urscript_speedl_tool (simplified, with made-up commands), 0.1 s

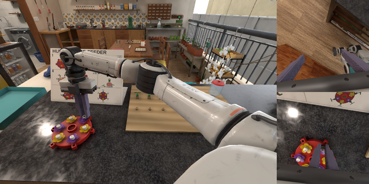R -243 389 390, -1 99 -15, 100 0 -10, 14. L -494 160 -136, 0 100 0, 76 0 65, 128. Base. Head -40 34. Camera 438, 0 56 83, 100 0 0

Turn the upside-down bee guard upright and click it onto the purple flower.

right: speedl(in_tool([-0.007, 0.010, -0.082, 0.00, 0.09, -0.05]), a=5)
right: rq_move(255)
left: speedl(in_tool([0.000, 0.000, 0.000, 0.00, 0.00, 0.00]), a=5)
left: rq_move(0)
set_base([0.000, 0.000, 0.00])
set_head([0.00, 0.00])
